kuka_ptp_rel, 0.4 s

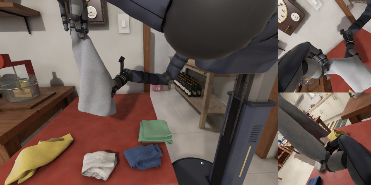R joints 22 14 -28 92 77 -47 31, 531 56 968, -25 94 -24, 97 24 -6, 0, tips 16 42 122, 21 57 125, 4 56 124, -13 52 121, -28 55 109. L joints 78 36 -45 79 108 -85 -49, 581 127 1196, 13 -25 -96, 2 97 -25, 0, tips 19 -43 122, 21 -59 126, 4 -56 125, -12 -52 121, -28 -53 109. Torso joints 733. Base. Camera 417 548 1161, -1 -94 -35, -100 2 -3

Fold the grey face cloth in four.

R: PTP_REL {A1 4.21, A2 4.48, A3 -1.60, A4 5.38, A5 -11.00, A6 -3.01, A7 5.48}
L: PTP_REL {A1 -4.64, A2 6.75, A3 0.89, A4 8.04, A5 -4.79, A6 8.20, A7 11.66}
